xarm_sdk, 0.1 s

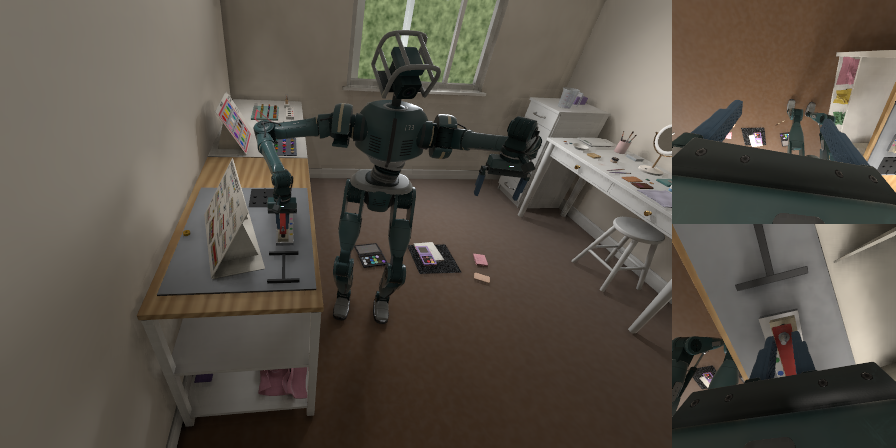R 389 -390 93, 3 0 -100, 24 -97 0, 22. L 478 327 400, 0 0 -100, 0 -100 0, 110. Base. Camera 1451 -95 906, -81 -6 -59, -13 99 7
right.set_servo_cartesian([388.5, -389.6, 92.7, 179.9, -1.6, 14.1])
right.set_gripper_position(174)
left.set_servo_cartesian([478.4, 327.4, 399.8, 180.0, 0.0, 0.0])
left.set_gripper_position(850)
base.move(0.0, 0.0, 0.0)

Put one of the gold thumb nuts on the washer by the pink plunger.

right.set_servo_cartesian([369.0, -403.5, 114.7, 179.8, -2.0, 13.6])
left.set_servo_cartesian([478.2, 327.4, 399.8, 180.0, 0.0, 0.0])
